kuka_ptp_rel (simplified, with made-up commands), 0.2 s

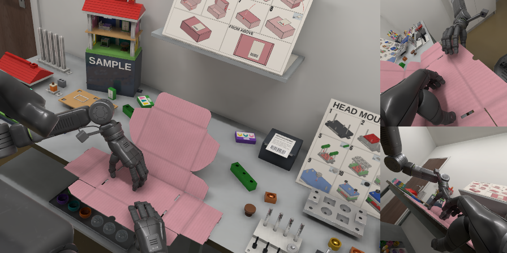R joints 34 61 -71 123 69 25 -26, 399 -66 4, 52 68 -51, 31 41 86, 69, tips 15 5 124, 21 89 125, 4 89 126, -12 89 122, -27 88 110. L joints 68 27 -53 89 87 -82 -39, 502 51 17, -5 0 -100, 0 100 0, 70, tips 15 -6 124, 21 -91 126, 5 -90 124, -12 -92 122, -28 -93 108. Torso joints 180. Base. Camera -128 -418 793, 75 33 -58, 48 -87 13

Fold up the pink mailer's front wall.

R: PTP_REL {A1 -5.09, A2 -1.06, A3 6.23, A4 0.06, A5 -4.07, A6 -2.77, A7 2.94}
R: GRIP(69.6)
L: PTP_REL {A1 0.05, A2 0.00, A3 0.02, A4 0.02, A5 0.02, A6 -0.03, A7 0.03}
L: GRIP(72.4)
